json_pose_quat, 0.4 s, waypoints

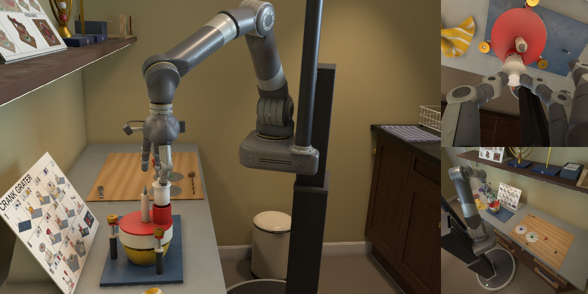R 295 531 268, 1 0 -100, 58 -82 1, 16, tips 0 -21 175, 30 95 176, 0 17 177, -30 95 176. Base. Camera -135 1535 672, 24 -93 -28, -96 -26 3
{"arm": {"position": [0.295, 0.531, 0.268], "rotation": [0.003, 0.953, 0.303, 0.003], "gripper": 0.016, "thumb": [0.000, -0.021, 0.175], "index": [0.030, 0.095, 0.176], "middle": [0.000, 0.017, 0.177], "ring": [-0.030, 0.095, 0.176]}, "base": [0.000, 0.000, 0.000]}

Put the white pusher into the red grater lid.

{"arm": {"position": [0.296, 0.531, 0.258], "gripper": 0.001, "thumb": [0.000, -0.008, 0.170], "middle": [0.000, -0.003, 0.169]}}
